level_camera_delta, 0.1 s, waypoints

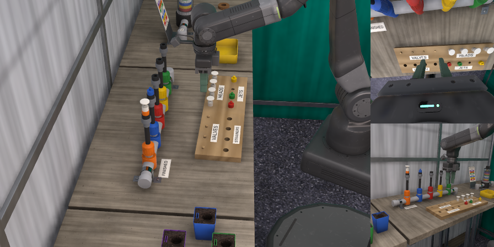R 46 904 1331, 0 100 0, 10 0 100, 34. Base. Camera 1063, -1 62 78, 100 1 0

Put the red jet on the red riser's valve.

R533533524500501501500 B500500500
